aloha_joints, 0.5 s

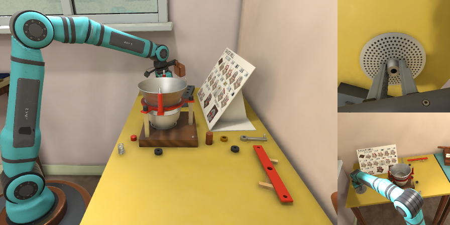R joints 17 12 98 -2 58 12, 775 -229 18, 18 -9 -98, 48 88 1, 20. Base. Camera -187 -900 455, 74 51 -43, 56 -83 -2
[0.301, 0.218, 1.712, -0.040, 1.008, 0.213, 0.18, 0.000, 0.000, 0.000]

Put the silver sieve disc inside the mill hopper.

[0.351, 0.137, 1.626, -0.025, 1.172, 0.152, 0.00, 0.000, 0.000, 0.000]
